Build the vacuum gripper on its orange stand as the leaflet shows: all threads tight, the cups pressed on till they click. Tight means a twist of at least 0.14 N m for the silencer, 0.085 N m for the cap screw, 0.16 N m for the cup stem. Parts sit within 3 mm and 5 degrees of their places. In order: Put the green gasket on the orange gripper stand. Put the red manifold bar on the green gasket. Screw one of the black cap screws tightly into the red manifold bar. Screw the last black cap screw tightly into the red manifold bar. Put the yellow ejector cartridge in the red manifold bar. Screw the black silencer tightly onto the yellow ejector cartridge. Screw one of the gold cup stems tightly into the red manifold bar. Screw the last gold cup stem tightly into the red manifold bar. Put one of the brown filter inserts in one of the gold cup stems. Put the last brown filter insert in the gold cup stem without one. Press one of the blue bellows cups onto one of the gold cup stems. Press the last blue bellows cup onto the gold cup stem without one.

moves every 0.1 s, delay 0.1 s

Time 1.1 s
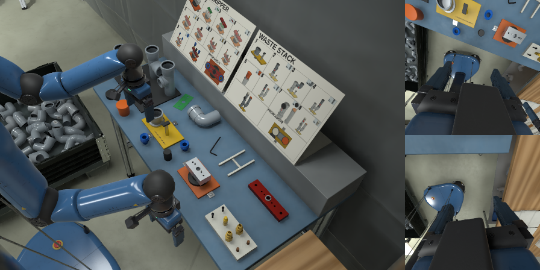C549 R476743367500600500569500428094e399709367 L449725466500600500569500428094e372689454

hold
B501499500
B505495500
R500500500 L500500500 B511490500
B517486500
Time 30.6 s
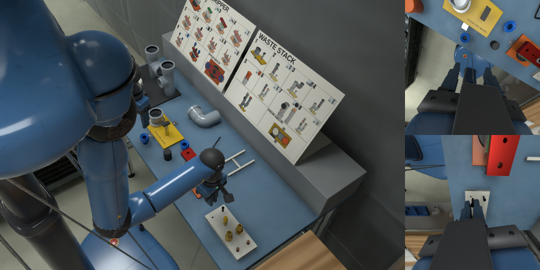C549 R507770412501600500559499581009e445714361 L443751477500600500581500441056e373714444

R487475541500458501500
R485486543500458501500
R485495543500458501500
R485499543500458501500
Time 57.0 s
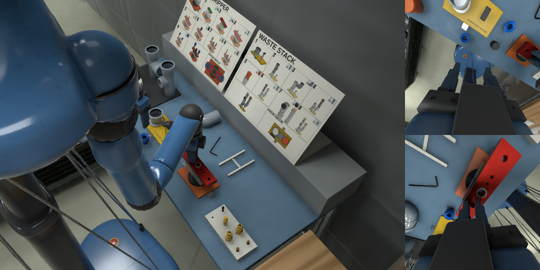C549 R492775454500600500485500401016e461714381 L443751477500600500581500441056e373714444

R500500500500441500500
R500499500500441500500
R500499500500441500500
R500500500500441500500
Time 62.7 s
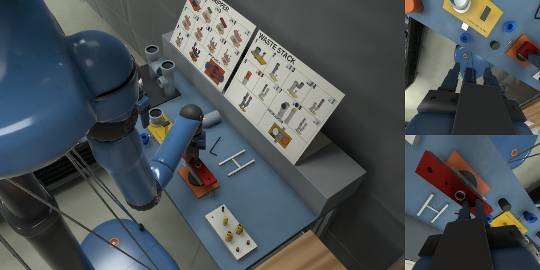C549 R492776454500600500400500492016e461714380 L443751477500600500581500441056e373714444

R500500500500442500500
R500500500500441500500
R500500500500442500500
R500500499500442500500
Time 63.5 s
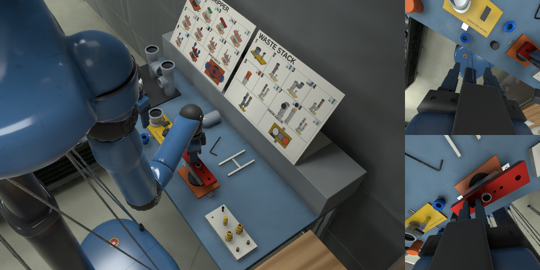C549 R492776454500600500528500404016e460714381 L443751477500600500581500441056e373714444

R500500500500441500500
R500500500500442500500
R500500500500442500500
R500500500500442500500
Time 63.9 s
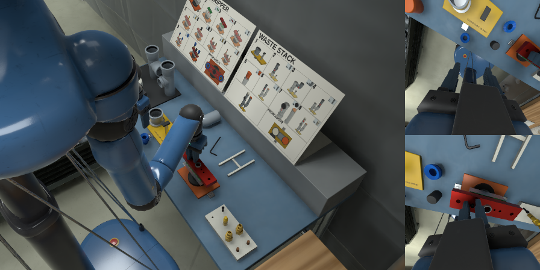C549 R492776454500600500592500461016e460714380 L443751477500600500581500441056e373714444

R500499500500442500500
R499499500500442500500
R499500500500442500500
R500500500500442500500
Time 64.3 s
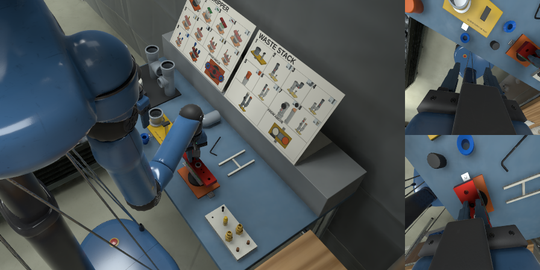C549 R492776454500600500583500556016e460714380 L443751477500600500581500441056e373714444

R500500500500442500491
R500500500500441500500
R500500500500445500484
R500499500500467500500
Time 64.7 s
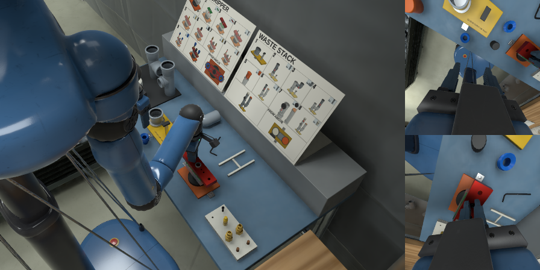C549 R492776454500600500510500599009e461714381 L443751477500600500581500441056e373714444

R500499500500489500500
hold
R500499500500504500500
R500499500500525500500
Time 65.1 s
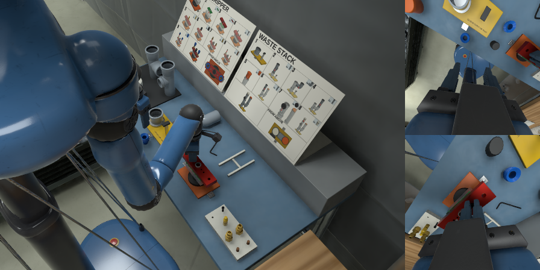C549 R492776454500600500501500600009e460714381 L443751478500600500581500441056e373715444

R500499500500547500500
R500499501500556499500
R500499501500558499500
R500499501500558500500
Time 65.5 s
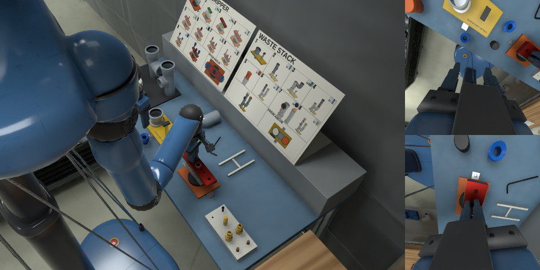C549 R492776454500600500573500569009e460714380 L443751477500600500581500441056e373714444

R501499501501558500500
R501499501500558500500
R501499501500558500500
R501499501500558500500
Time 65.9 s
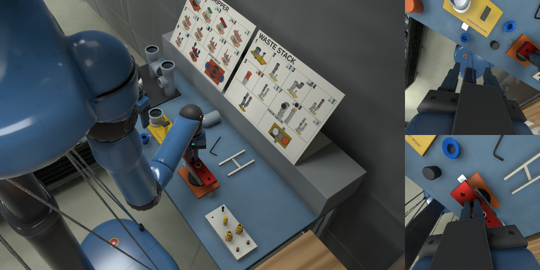C549 R492776454500600499600500498009e461714381 L443751477500600500581500441056e373714444

R501499501500559499500
R501499501500559499500
R501499501501558499500
R501499501501558499500
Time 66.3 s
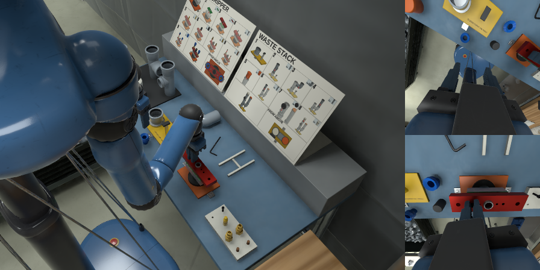C549 R491776454500600500552500415009e460714381 L443751477500600500581500441056e373714444

R501499500500558500500
R501499500500558500500
R501499500500559499500
R501499500500559499500
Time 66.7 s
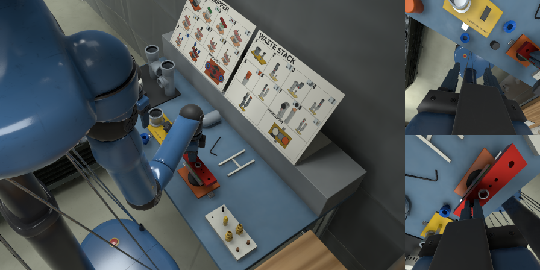C549 R492776454500600499478499402009e461714381 L443751478500600500581500441056e373714444

R500499501501558500500
R500499501501558500500
R500499501500559500500
R500499501500559500500
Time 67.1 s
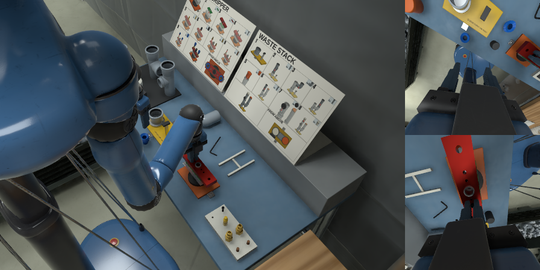C549 R492776454500600500410500456009e461714380 L443751477500600500581500441056e373714444

R501500501500555499500
R501500500500534499500
R501500499500512500500
hold
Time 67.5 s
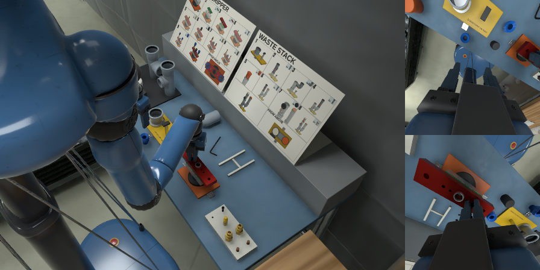C549 R492776454500600500402500517009e461714381 L443751478500600500581500441056e373714444

hold
R500500499500499500514
R500500499500499499507
hold
hold
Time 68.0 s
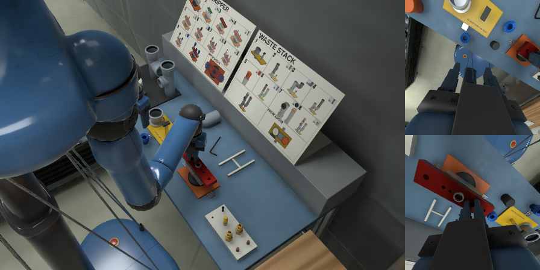C549 R492776454500600500402500518018e460714380 L443751478500600500581500441056e373714444

R500499500
hold
hold
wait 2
R500500500
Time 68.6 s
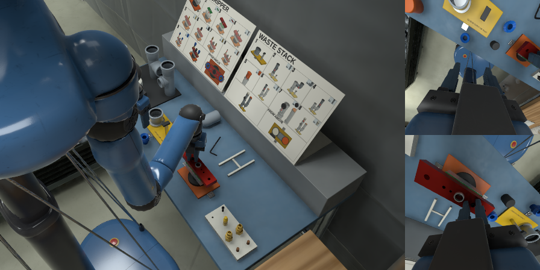C549 R492776454500600500402500518016e460714380 L443751477500600500581500441056e373714444

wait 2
R500493500500499500506
R501486498500496500500
R504487493500483500500
R507493487499468501500
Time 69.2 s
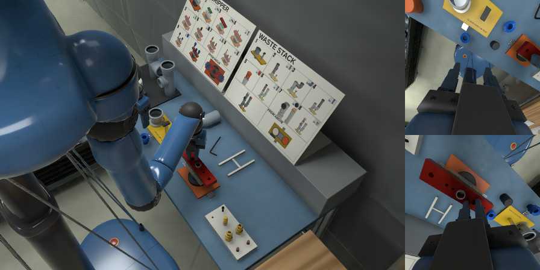C549 R493771453500600500400500506022e460714379 L443751478500600500581500441056e373714444

R512497479499457500500
R516499473500452500500
R519500469500451500500
R520500467500452500500
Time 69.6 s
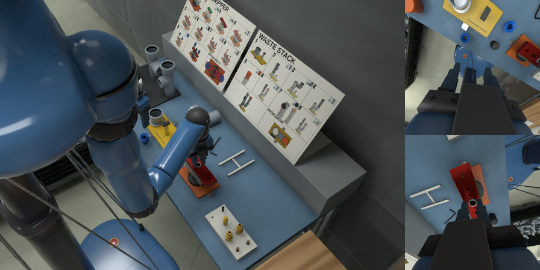C549 R498771444500600500414500448022e459715375 L443751478500600500581500441056e373714444

R520500467500453500500
R519500468500453500500
R519501468499453500500
R520505468499454499500
